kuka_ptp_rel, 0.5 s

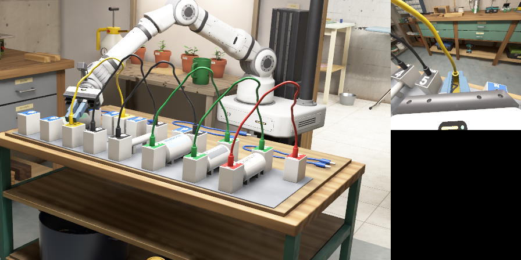R joints 17 57 73 -84 -41 -123, 867 -93 965, 79 44 -43, 49 -87 0, 13. Torso joints 513. Base. Camera 1876 1263 1424, -73 -63 -28, -66 75 6

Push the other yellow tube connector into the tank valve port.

PTP_REL {A1 -0.01, A2 -0.83, A3 0.91, A4 1.54, A5 -0.10, A6 -1.34}
GRIP(0.0)
